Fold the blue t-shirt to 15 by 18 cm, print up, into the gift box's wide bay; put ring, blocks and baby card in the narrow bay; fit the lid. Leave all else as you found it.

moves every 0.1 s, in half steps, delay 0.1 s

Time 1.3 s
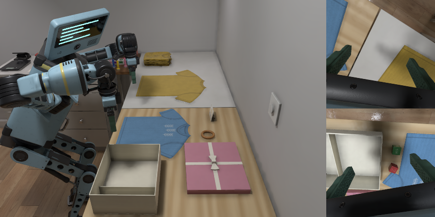C530 R444641477500600500478500598110e371594455 L451651604500600500478500598110e424629669

hold
B500498497
B500493490
B500485481
B499478472
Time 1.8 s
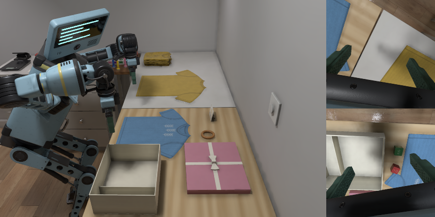C530 R442641472500600500481500598110e368593451 L453651599500600499481501598110e427629663

B498473465
B498469461
B498467458
B499468458
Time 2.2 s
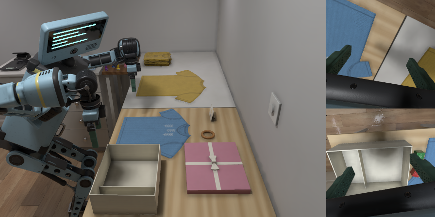C530 R431641447500600500492500600110e355594436 L456651572500600500492500600110e438629640

B499470460
B499473465
B499478471
B499484479
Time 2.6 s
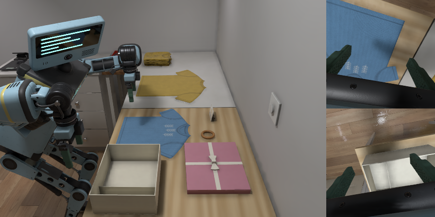C530 R417642426500600500503500600110e341594423 L456651547500600500503500600110e446629617

B499492489
hold
hold
hold
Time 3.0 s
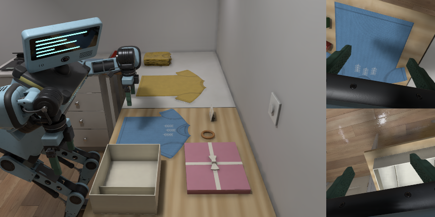C530 R415641423500600500505500600110e338594421 L456651544500600500505500600110e447629613

hold
hold
hold
hold
L518500513500494500460e499490518
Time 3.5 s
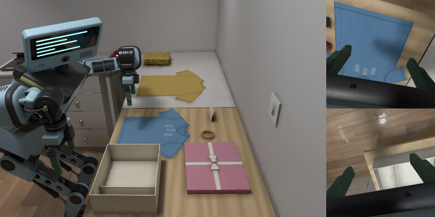C530 R415641423500600500505500600110e338593421 L456651543500600500505500600110e447629613

L536502527500490500460e496474532
L554504540500484500460e494464546
Re500500500 L565508548500480500460e489454549
L568516551500480500460e488460545
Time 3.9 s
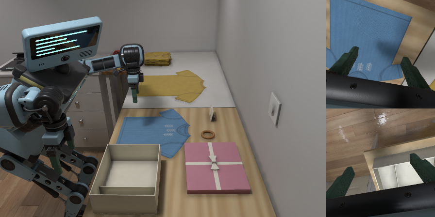C530 R415641423500600500505500600110e338593421 L464652550500600500495500600070e445622621

L567514548500480500469e487466536
L563516548500480500500e491478527
L563520546500482498500e496498520
L559524543500484498500e499512518
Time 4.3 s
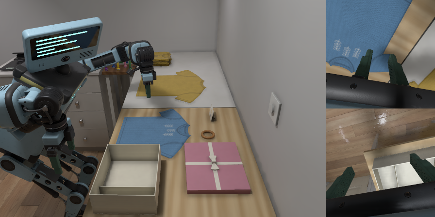C530 R415641423500600500505500600110e338593421 L478655561500600500481500598032e443618627

L558528541500484500500e500512512
L556528540500484500500e500514510
L552534538500484500500
L549544535500484498500
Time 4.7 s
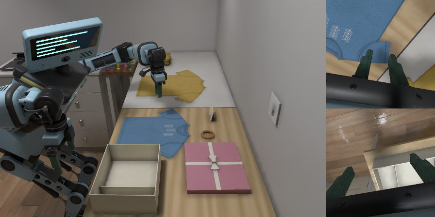C530 R415641423500600500505500600110e338594421 L491661570499600500469500595032e444621629

L547552533500486498500
L545562530500488500500
L542564528500488500500
L533554522500490498500
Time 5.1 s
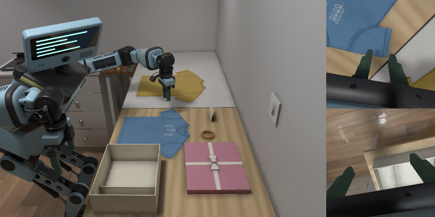C530 R415641423500600500505500600110e338594421 L501673577499600500459500591032e445628629

L522538514500494498500
L509518506
L502506502
hold
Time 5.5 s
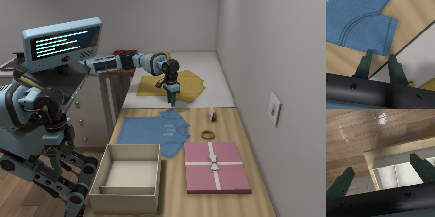C530 R415641423500600500505500600110e338594421 L505680579500600500456500590032e445631629

hold
hold
hold
R500504500502502498500
R500506500504502499500e496516489
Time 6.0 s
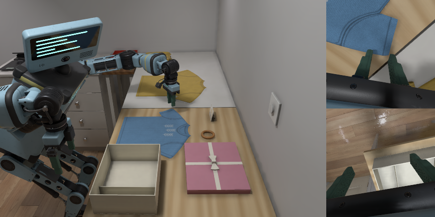C530 R415642423501600501505499600110e338594421 L505680579500600500455500590032e445631629

R500510502507504497500e497526483
R500514502511506498500e495532481
R501516504513506496500e498540479
R505518507513506496500e500548476
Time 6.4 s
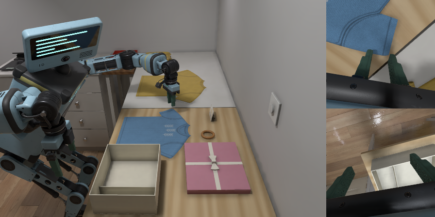C530 R415644423503600508509492599110e337601417 L505680579500600500455500590032e445631629

R508522512515504497500e505554472
R511522516517504495500e509560471
R517522521519504495500e515566470
R522522526519502497500e525568472
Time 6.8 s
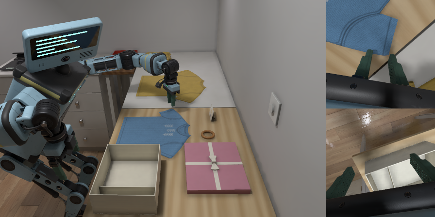C530 R417649426507598520512479597110e339614411 L505680579500600500456500590032e445631629

R529522534518500499500e537566474
R531518540516498499500e547570476
R536512547514496499500e554566479
R539506554514494499500e564556485
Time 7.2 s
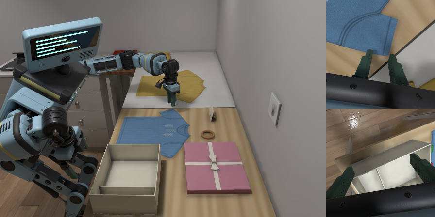C530 R424653435508594533510467594110e349628406 L505680579500600500455500590032e445631629

R544500561512494500500e577550487
R547494567509492504500e590546496
R546488573507492505500e597532503 Le502498500
R543482579503492505500e598516509
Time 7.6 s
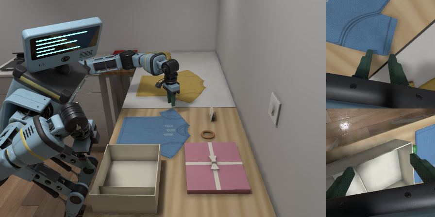C530 R433652449503592540506460591110e368638405 L505680579500600500455500590032e445630629

R539474580497490504500e600502518
R534470581493490503500e597490523
R531466579489490502500e596478531
R525464578486492501500e591468537
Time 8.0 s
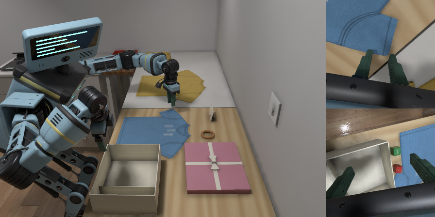C530 R441645467498593536500464593110e389636410 L505680579500600500455500590032e445631629

R517464574484494501500e582460539
R512466569482498501500e571454545
R511468565482502501500e559452543
R508472560482502501500e553450546
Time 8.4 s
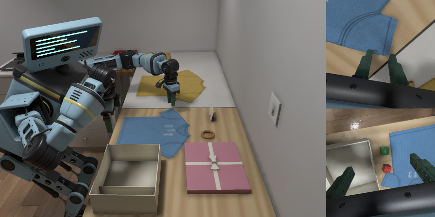C530 R444638482497597522499478597110e405626420 L505680579500600500455500590032e445630629

R503474553482504501500e545454545
R500476547482504499500e537456543
R499480540484504497500e529460540
R500482535486504498500e522464534
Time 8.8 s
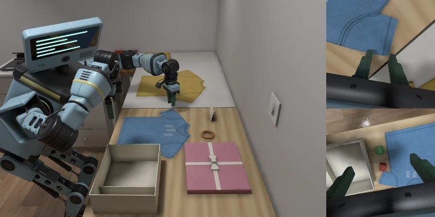C530 R444633492498600509502491600110e413617429 L505680579500600500455500590032e445631629

R499486526489504496500e515468529
R498490520491502496500e508472522
R498492514492502499500e509482518
R498494510496502499500
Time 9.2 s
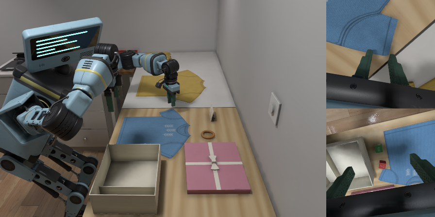C530 R444630497500600501504499600110e416611435 L505680579500600500455500590032e445630629

hold
hold
hold
R500508520498500500460e502486511
R501516543498500500460e506476521
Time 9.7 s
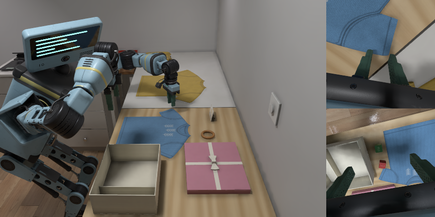C530 R444630498500600500505500600110e416609436 L505680579500600500455500590032e445630629

R501524563500498500460e520484534
R501530575500500500460e531492544
R502536580500500500460e536496551
R502538580500500500469
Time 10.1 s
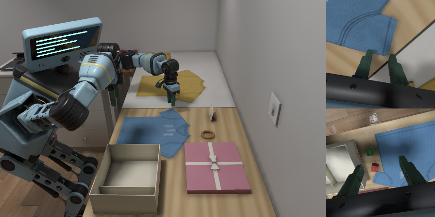C530 R444636512500600499504501600056e422607446 L505680579500600500455500590032e445631629

R500542577
R499546573
R498546571502498498500
R498548569
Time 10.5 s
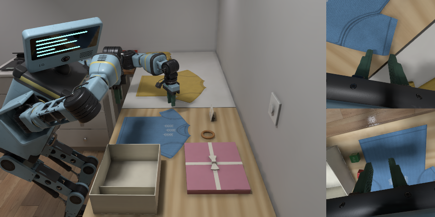C530 R444645529500600499504501600032e430608458 L505680579500600500455500590032e445630629

R498550567
R499552565e523512555
R499552563e519512550
R497554560
